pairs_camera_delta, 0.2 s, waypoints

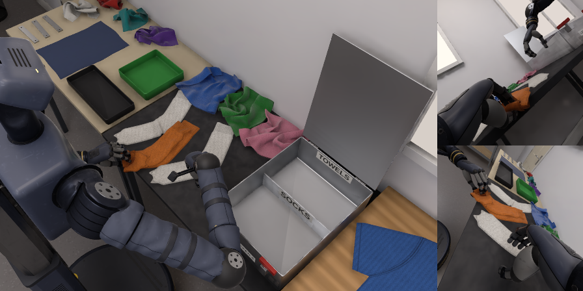R -80 104 1385, 2 61 79, -37 -73 57, 53, tips 15 13 124, 21 81 125, 4 81 125, -12 81 122, -27 82 109. L -348 60 1542, 74 25 62, -63 59 51, 11, tips 15 -35 124, 21 -60 126, 4 -61 125, -13 -56 122, -28 -57 109. Base. Camera 2062, -1 -61 -79

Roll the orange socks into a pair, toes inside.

R: position x=+0 y=+0 z=+0 grip=-1 thumb thumb_x=+0 thumb_y=+0 thumb_z=+0 index index_x=+0 index_y=+0 index_z=+0 middle middle_x=+0 middle_y=-1 middle_z=+0 ring ring_x=+0 ring_y=+0 ring_z=-1 little little_x=+0 little_y=-1 little_z=+0 | L: position x=-1 y=-1 z=-1 rotation rx=-1.5 ry=-5.9 rz=+4.6 grip=-2 thumb thumb_x=+0 thumb_y=-1 thumb_z=+0 index index_x=+0 index_y=+2 index_z=+0 middle middle_x=+0 middle_y=+1 middle_z=+0 ring ring_x=+0 ring_y=+1 ring_z=+0 little little_x=+0 little_y=+1 little_z=+0 | base forward=+0 left=+0 turn_left=+0.0
